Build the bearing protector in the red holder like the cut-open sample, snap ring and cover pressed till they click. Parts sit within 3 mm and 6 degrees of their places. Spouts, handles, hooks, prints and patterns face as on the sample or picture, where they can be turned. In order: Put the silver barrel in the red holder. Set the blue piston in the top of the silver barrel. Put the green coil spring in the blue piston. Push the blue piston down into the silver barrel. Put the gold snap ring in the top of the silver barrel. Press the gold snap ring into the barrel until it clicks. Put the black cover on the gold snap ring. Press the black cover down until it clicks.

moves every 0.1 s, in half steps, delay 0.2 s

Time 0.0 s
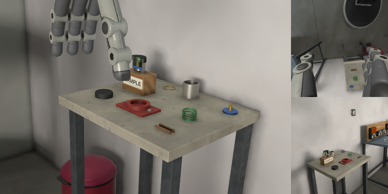C519 R482532394500600500444500583152t500408676i530590678m500590678r470590678e385443392

hold
B504500500
B515500500
B529500500
B541500500
B550500500
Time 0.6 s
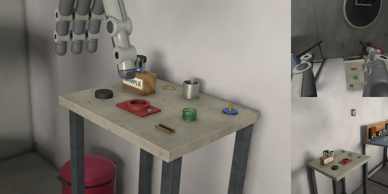C519 R485531396501600500444500583152t500408676i530590678m500590678r470590678e387443393

B556500500
B558500501
B556500501
B549500500
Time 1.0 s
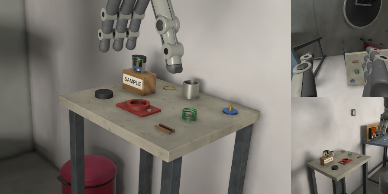C519 R505532409500600500444500583152t500408676i530590678m500590678r470590678e405443405

B539500500
B527500500
B513500500
hold
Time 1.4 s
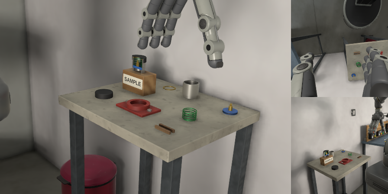C519 R522532421500600500444500583152t500408676i530590678m500590678r470590678e423443418

hold
hold
hold
hold
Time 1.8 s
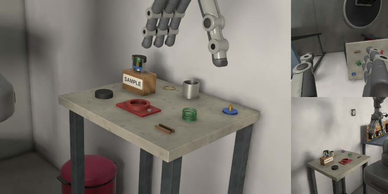C519 R523532421500600500444500583152t500408676i530590678m500590678r470590678e426443419

hold
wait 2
Ri500504499r500504499
Ri500514494r500514494
Ri500522488r500522488
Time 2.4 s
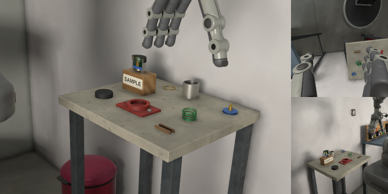C519 R523532422500600500444500583152t500408676i530590678m500590678r470590678e426443419

Ri500520488r500520488
Ri500516489r500516489
Ri500514489r500514489
Ri500510491r500510491
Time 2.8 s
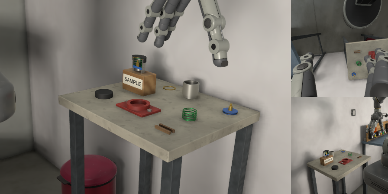C519 R523532422500600500444500583152t500407676i530612667m500590678r470612667e426443419

hold
Rt500502500m500499500
R502506515t500510500i500502499m500490500r500502499
R507512537t500512500m500488500
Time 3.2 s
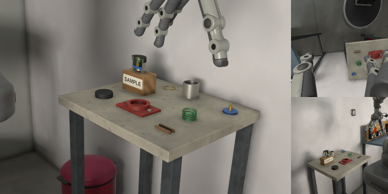C519 R523532422500600500444500583152t500407676i530623657m500590678r470623657e426443419

R511520563t500511499m500489499
R514528582t500509499m500490499
R517534593500500498500t500507500m500489500
R518534598t500506500m500488500
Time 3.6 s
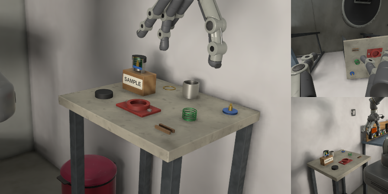C519 R525535432500600500444500583133t500420676i530625656m500576678r470625656e428444420

R516534599503500497500t500507500m500488500
R516534599t500507500m500488500
R518532598t500508500m500488500
R518532598502498499500t500508500m500488500
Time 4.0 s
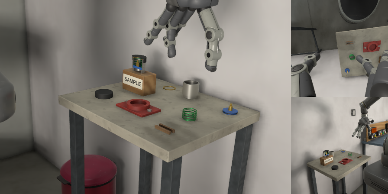C519 R529543454501600500444500583111t500428676i530625657m500562678r470625657e437447422

R516534597503498497500t500509500m500488500
R516534597t500509500m500495500e552528522
R518534598t500510500m500495500
R520534598503500497500t500510500
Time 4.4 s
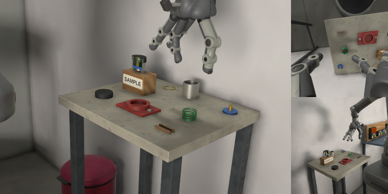C519 R533551476502600501444500583088t500437676i530625657m500548678r470625657e448451426

R518534600t500510500
R516532597t500509499
R517534595t500502499i500499501m500493499r500499501
R516534597503500497500t500501500i500499500m500499500r500499500
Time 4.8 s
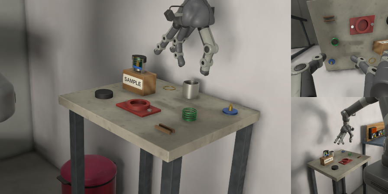C519 R537558498503600502444500583074t500448676i530625657m500545678r470625657e461459435

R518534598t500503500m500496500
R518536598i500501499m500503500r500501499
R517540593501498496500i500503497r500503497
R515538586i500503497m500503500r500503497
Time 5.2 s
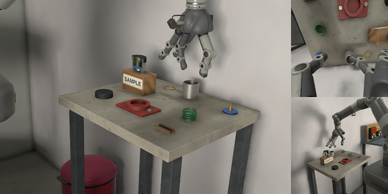C519 R541566520504600503444500583067t500451676i530621661m500541678r470620661e471469448

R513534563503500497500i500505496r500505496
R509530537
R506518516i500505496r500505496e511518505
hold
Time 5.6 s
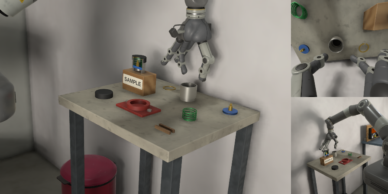C519 R543575537505600503444500583068t500453676i530621660m500544678r470621660e477480462

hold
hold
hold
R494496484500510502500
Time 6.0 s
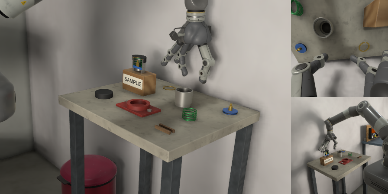C519 R544576538506600504444500583068t500453676i530625657m500544678r470625657e478482463

R486490465497522503500
R479490445497528503500
R474496433499530504500
R475500429499532506500
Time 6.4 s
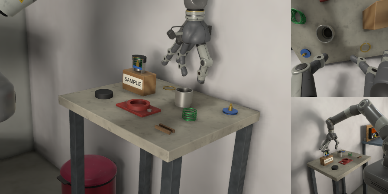C519 R542575533505600502453500588068t500453676i530625657m500544678r470625657e477480461

R475500436499532506500
R481502452499528506500
R488504468499522506500
R494504484497512503500
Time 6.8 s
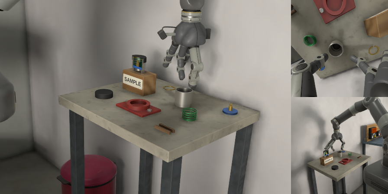C519 R536575518502600501476500597068t500453676i530625657m500544678r470625657e472471451

hold
R500498500500500500500
hold
R500500500
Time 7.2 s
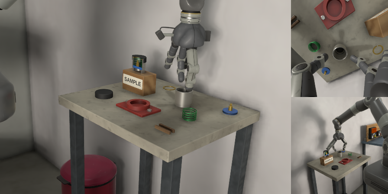C519 R535575515500600500484500599068t500453676i530625657m500544678r470625657e471470450

hold
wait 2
R500512502
R499526504
R499534504
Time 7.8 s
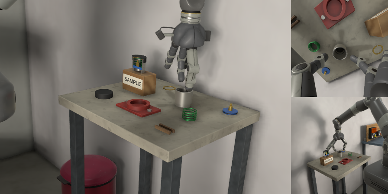C519 R535575515500600500484500599068t500453676i530625657m500544678r470625657e471470450

R498536501
R500530500
R500520500
R500510500
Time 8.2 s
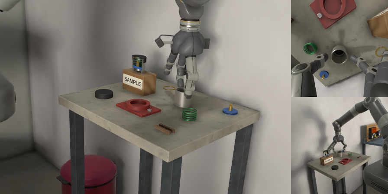C519 R535581516500600500484500599068t500453676i530625657m500544678r470625657e473472451

hold
hold
Rt500504500m500496500
Rt500505500m500495500
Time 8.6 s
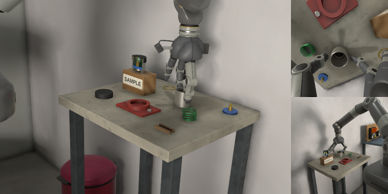C519 R535585516500600500483500599068t500453676i530625657m500544678r470625657e474473451

Rt500505500
Rt500505500m500495500
Rt500505500m500495500
Rt500505500m500495500
Rt500505500m500495500
